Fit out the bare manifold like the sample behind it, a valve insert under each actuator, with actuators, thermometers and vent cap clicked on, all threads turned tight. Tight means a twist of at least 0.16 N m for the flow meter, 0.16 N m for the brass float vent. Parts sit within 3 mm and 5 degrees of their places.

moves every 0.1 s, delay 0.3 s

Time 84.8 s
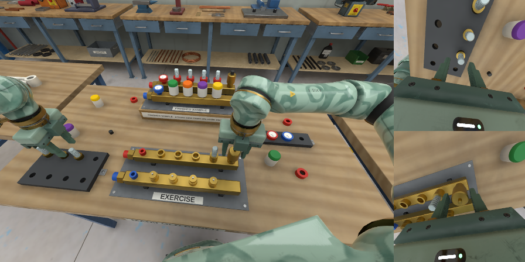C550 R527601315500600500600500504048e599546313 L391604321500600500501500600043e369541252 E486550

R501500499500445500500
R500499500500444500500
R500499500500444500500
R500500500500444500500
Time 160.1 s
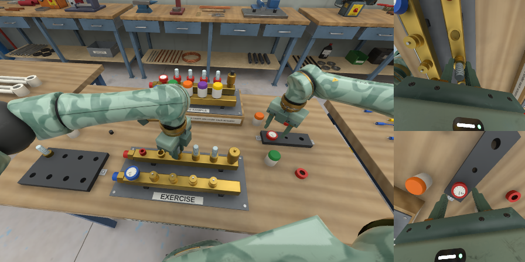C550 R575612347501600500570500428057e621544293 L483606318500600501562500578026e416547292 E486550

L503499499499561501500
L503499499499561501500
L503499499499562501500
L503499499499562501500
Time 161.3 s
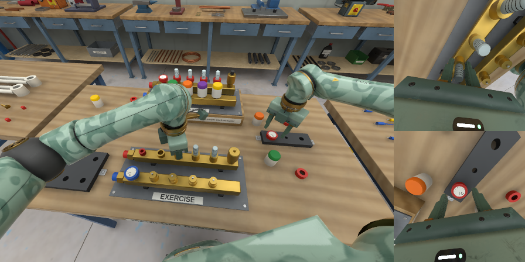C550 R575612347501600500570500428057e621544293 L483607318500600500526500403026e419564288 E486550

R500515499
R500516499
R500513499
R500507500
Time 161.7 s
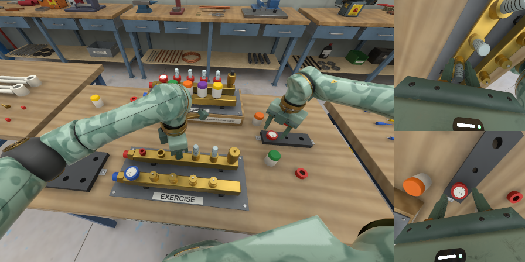C550 R575616347500600500570500428057e620545293 L483607318500600500526500403026e419564288 E486550

R500502500
hold
R501499499500500500474 L501499499500502500511
hold
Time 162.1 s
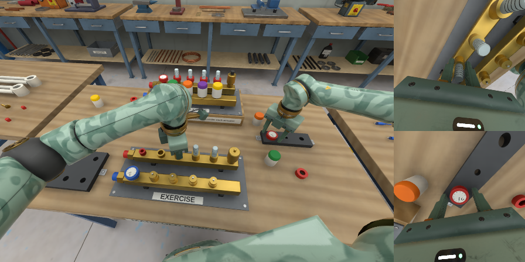C550 R575619347500600500570500428057e620546293 L483607318500600500526500403026e419564288 E486550

hold
hold
hold
hold
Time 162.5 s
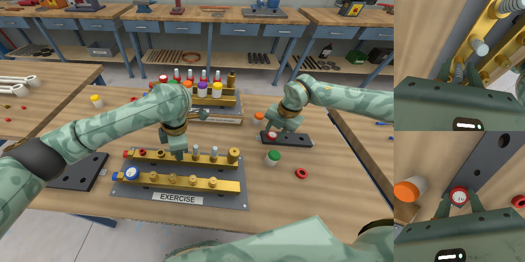C550 R575619347500600500570500428040e620546293 L483606318500600500525500403037e419564288 E486550

R500491500 L499489499501496500500
R498481500 L498476499501491500500
R492474500 L493462500500484500500
R484473501 L488455500500477499500
R470473503 L480451501500473499500
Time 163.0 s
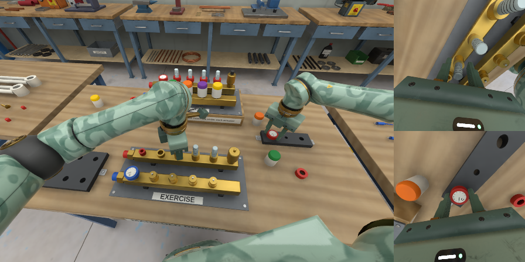C550 R575615347500600500570500428040e620545293 L483602318500600501530501405037e418560290 E486550

R458475504e481494524 L473453501500472500500
R451478502 L466456501500472500500
R449482500 L462461501500472500500
R449486498 L458466501500472500500
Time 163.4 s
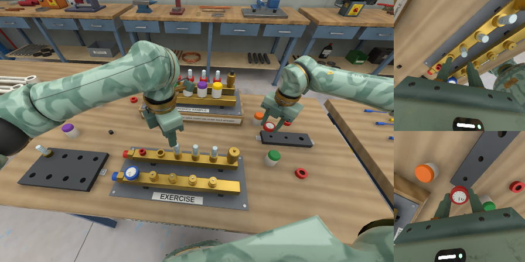C550 R563605348500600500570500428040e615543299 L475582319500600501563500422037e410540291 E486550

R448487497500500500500 L454470501500472500506
R448489495 L451475502500473500500
R448490494 L450479502500473500500
R448492492 L448482502500473500500
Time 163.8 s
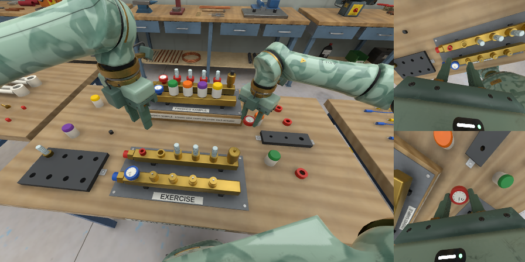C550 R544599348500600500569500428040e606542308 L460568319500600501586500450037e400528285 E486550

R448493491 L447486502500472500500
R448494490 L446491502500473500500
R449494489 L446494502500473500500
R449495487 L446498502500473500500
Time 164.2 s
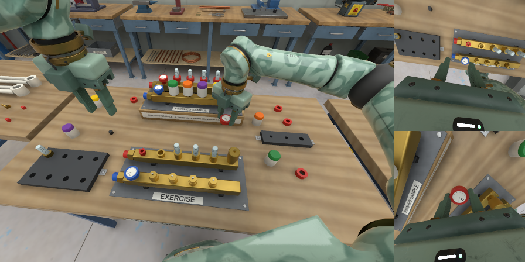C550 R519595345500600500570500428040e586542320 L436560321500600500600500493043e384519271 E486550

R449496486 L447501503500473501500
R449498485 L447505503500473501500
R450499484 L447509502500473500500
R450500482 L447513502501472500500
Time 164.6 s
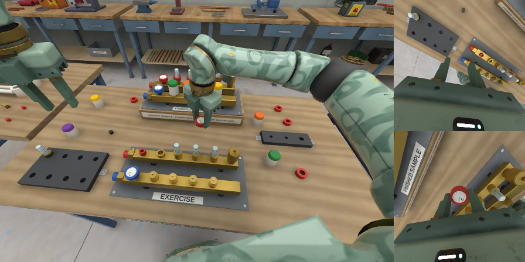C550 R497593340500600500569500428040e567542325 L412559322500600500594500533043e376518261 E486550

R450500481 L449517502501472501500
R450502480500501500500 L451521502500473501500
R452505479 L454526503500473500500
R456508479 L457532502501473500500
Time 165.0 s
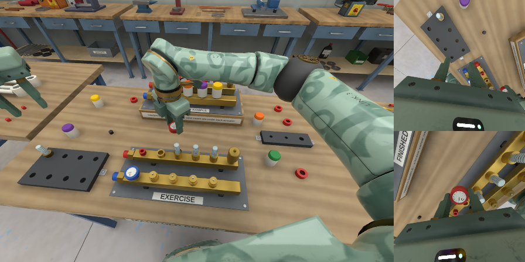C550 R475593333500600500569500428040e546542325 L390564323500600500573500568043e372522254 E486550

R461511481 L461537502501473501500
R473512485 L467541502500473501500
R484513491 L474545502500472501500
R494509496 L482546502501472501500
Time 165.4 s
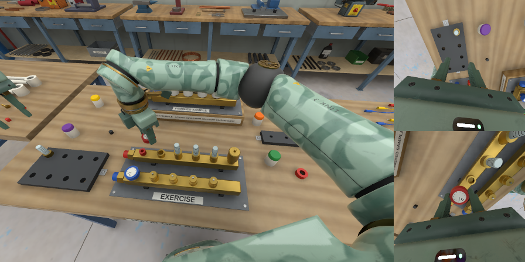C550 R456596325501600500569499427040e528543320 L371577324500600500540500592043e370528252 E486550

L489544502501474501500
R501499500 L495535501501478500500
L499524501501483500500
L500512500501490501500
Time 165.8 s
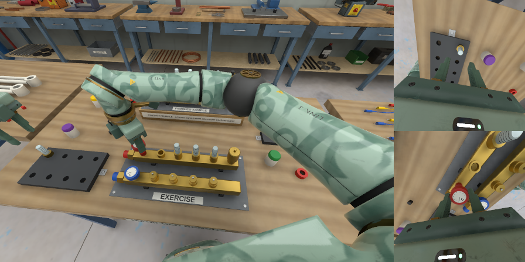C550 R451600322500600500569500427040e523546317 L362597324500600500500500600043e370536253 E486550

hold
hold
L501499500
hold
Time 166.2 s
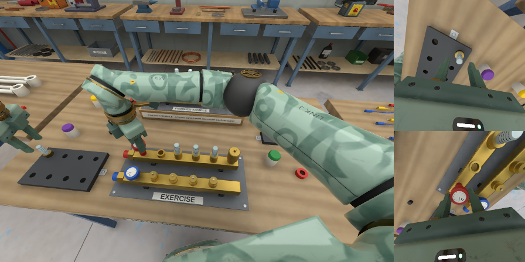C550 R451600322500600500569500427040e523546317 L361604324499600500483500599043e370539253 E486550

hold
L501499500
R501500499
L501499500
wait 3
R500503501
R500507502500499500500
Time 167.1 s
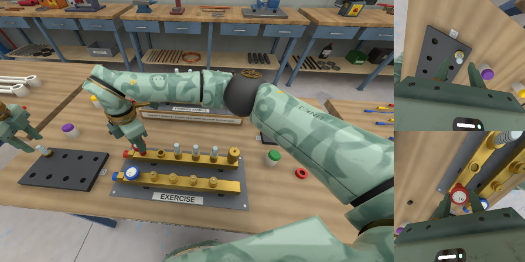C550 R452600322500600500569500427040e524546318 L361603325499600500484500599043e370539253 E486550

R500509501
R500509500
R500509499
R501509499
R501507500
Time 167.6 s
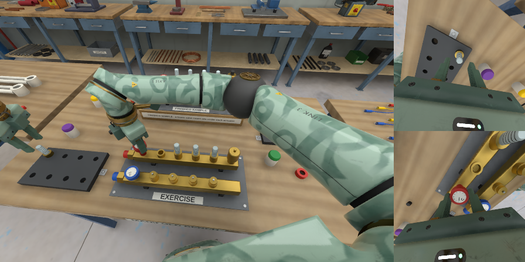C550 R452603323500600500569500428040e523548317 L361603325499600500484500599043e370539253 E486550

hold
hold
hold
R501507500
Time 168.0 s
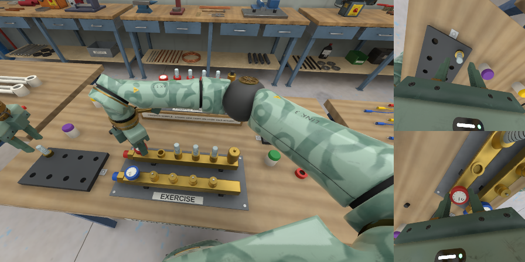C550 R451606323500600500570500428040e523549317 L361603325499600500484500599043e370539253 E486550

R500512500
R500514500
R501515501500500500500
hold
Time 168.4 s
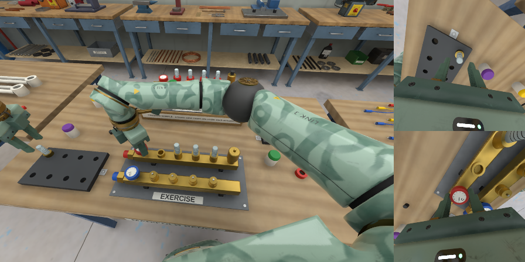C550 R451607323500600500569500428040e523550317 L361603325499600500484499599043e369539253 E486550

R501511501
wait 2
R500507501
R500503501
R501500500
R501497500
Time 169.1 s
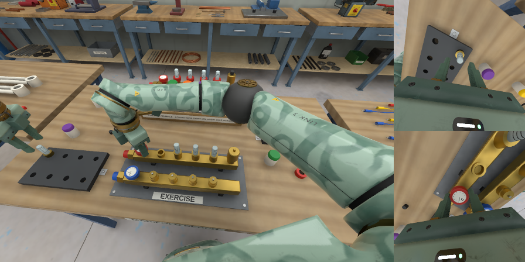C550 R451608323500600500569500428040e523550317 L361603325499600500484499599043e369539254 E486550

hold
hold
L501510499500500499500
L501521500
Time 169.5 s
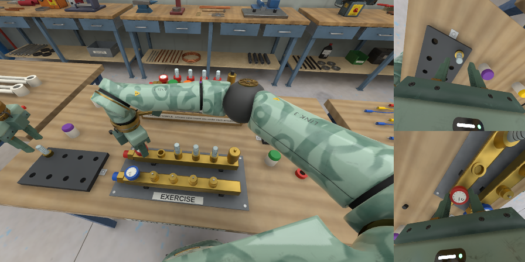C550 R452607322500600500570500428040e524550317 L361603325499600500484500599043e370538253 E486550

L501529500
L501530500
L501525499
L501516499
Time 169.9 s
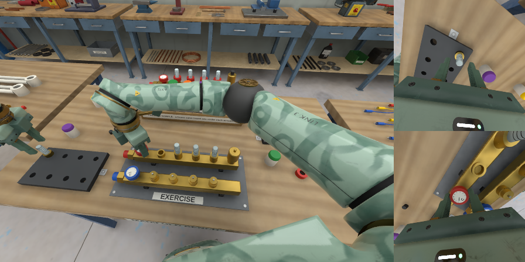C550 R452608322500600500570500428040e524550317 L361609325500600500484500599043e371542254 E486550

L501507499
hold
hold
R500497500500500500512 L500500500500500500474
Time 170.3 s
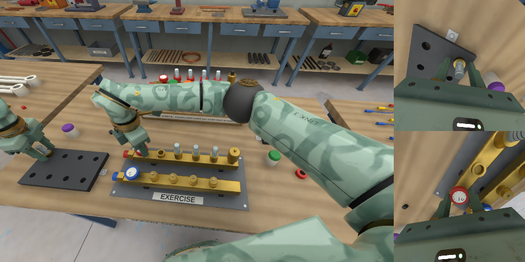C550 R452608322500600500570500428040e524550317 L362619325500600500484500599043e371546255 E486550

hold
R501497500
L501499499
hold
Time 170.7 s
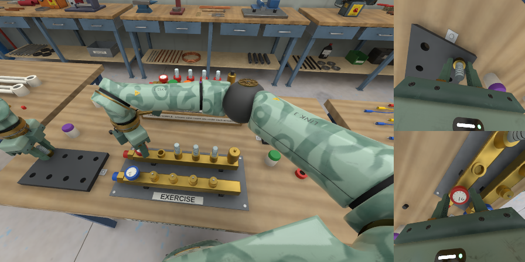C550 R451607323500600500570500428052e523550317 L361619325500600500484500599026e371546255 E486550

hold
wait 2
R502490500 L500492500
R506478500500499500500 L501484500500498500500e498490499
R517469502500497500500 L508476499500489500500e497484497
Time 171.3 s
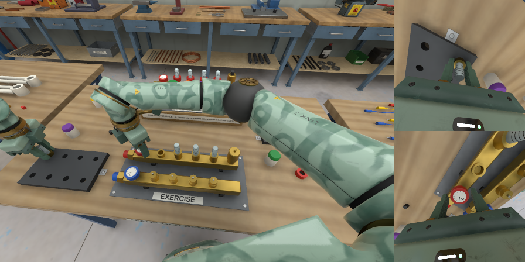C550 R452607323500600500570500428052e524550317 L362619325500600500484500599026e371546255 E486550

R529467504500496500500 L517471498500480500500
R540470506500496500500 L531470498500476500500
R547477505500496499500 L543473497499475500500
R551483505500496499500 L549478497499474500500
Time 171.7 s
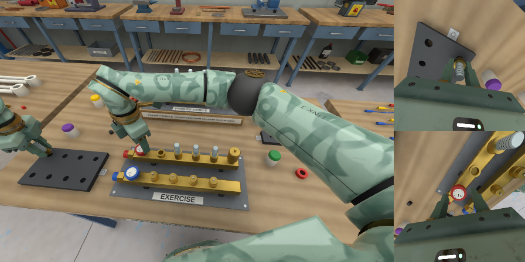C550 R456597324500600500571500430052e531543321 L364612325500600500473500596026e370540253 E486550

R552488504500496500504e550496507 L552481497500474500500
R553492503499496500500e551499504 L554484497500475499500
R554495502499496499500e551498500 L555487497500475499500
R553498502500496499500e551498496 L555489497500474500500
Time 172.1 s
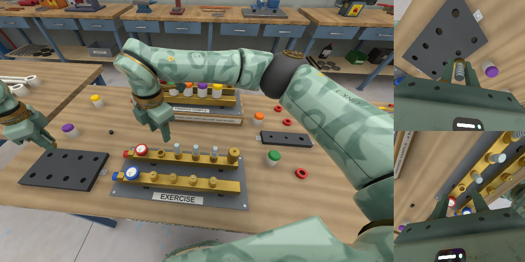C550 R473589326500600501575501434052e545539325 L379602324500600500444500583026e370535253 E486550

R553499501500496499500 L554490497500474500500
R554502500499496499500 L554492496500475499500
R554503499499496499500 L555493497500475499500
R553505498500496500500 L555494497500474500500
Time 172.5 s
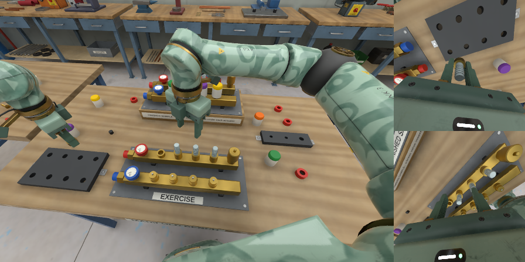C550 R495586327499600501579501438056e567538325 L402597323500600500417500556026e372529257 E486550

R553507498500496500500 L555495497500474500500e526480526
R553508497500496499500 L555496497500474500500
R552509496499496499500 L554498498501474499500
R551511495499496499500 L554501497501474499500
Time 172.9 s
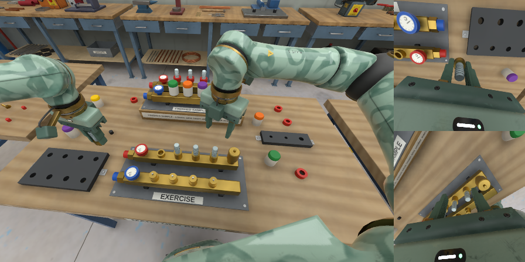C550 R520588327499600501582501443056e595538316 L428594322500600500401500517026e383521270 E486550

R550514495500496500500 L553503497501475500500
R549516494500496500500 L550506498500475500500
R547519493500496500500 L544510498500475499500
R541522493500496499500 L530513498501478499500
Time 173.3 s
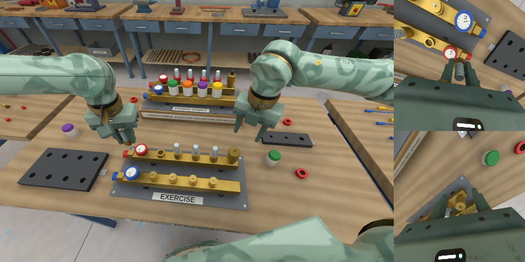C550 R542592325500600500586500449056e614539301 L451593321500600500402500479026e398514281 E486550

R535524494500496499500 L517514499501483499500
R523522495500497500500 L507509500501491499500
R511518497500498500500 L502503500500497500500
R504510499
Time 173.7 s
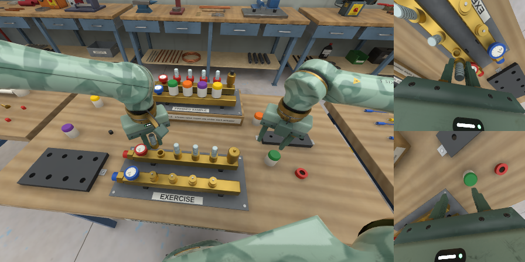C550 R561601323500600500589500454056e625540286 L467598320500600500415500448026e410514287 E486550

hold
hold
hold
hold
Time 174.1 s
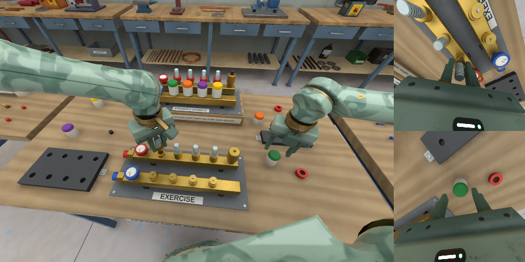C550 R566607322500600500590500457056e626540283 L469600320500600500418500443026e411514288 E486550

hold
R499500499 L499499499
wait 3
L499504500
L499509500501500500500
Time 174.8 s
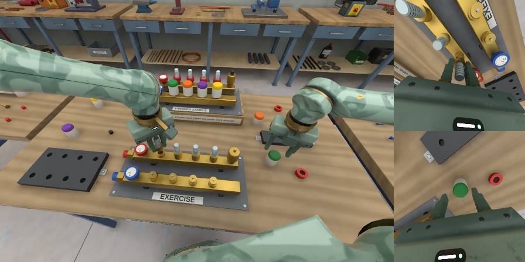C550 R566607321500600500590500456056e626540283 L468600320500600500417500444026e411514287 E486550

L499511500
L499509500
R500499500 L500508500
L500508499
L500506499
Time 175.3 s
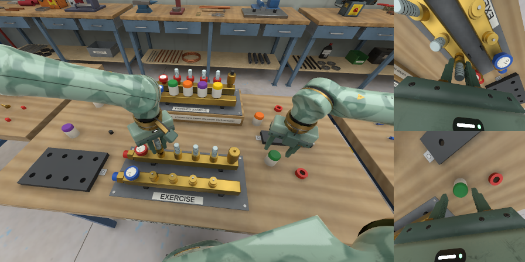C550 R566607321500600500590500456056e626540283 L468603320500600500417500444026e411516288 E486550

hold
hold
L500502500499523500500
L500502500499546501500
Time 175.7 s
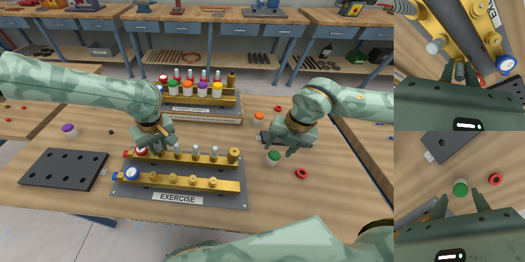C550 R566607322500600500590500456056e626540284 L468605320500600501417501443026e411518289 E486550

L500502500499556501500
L501502500499557501500
L501502500499557501500
L501502499499557501500
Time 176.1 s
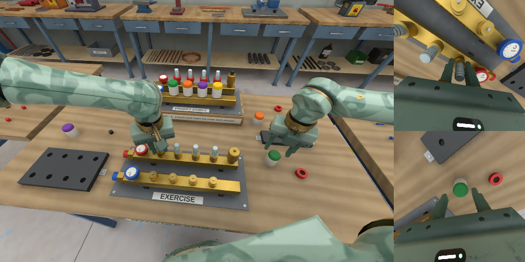C550 R566607322500600500590500456056e626540284 L468605320501600500400501492026e409522289 E486550

L501502499499557501500
L501502499499557501500
L501502499500557501500
L501502499500557501500
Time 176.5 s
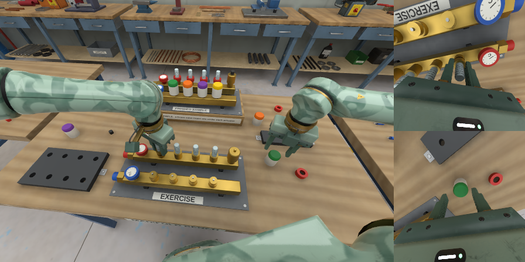C550 R566607322500600500590500456056e626540283 L468605320501600500427500568026e406530289 E486550

L501502499499557501500
L502502499499557501500
L502502499499557500500
L502502499499558500500
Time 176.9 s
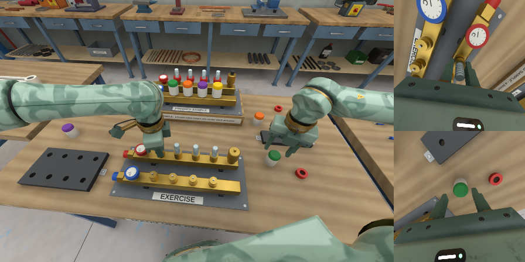C550 R566607322500600500590500456056e627540283 L468606320500600500491500600026e405535288 E486550

L501502499499557500500
L501502499499557500500
L501502499499557500500
L502502499499557501500
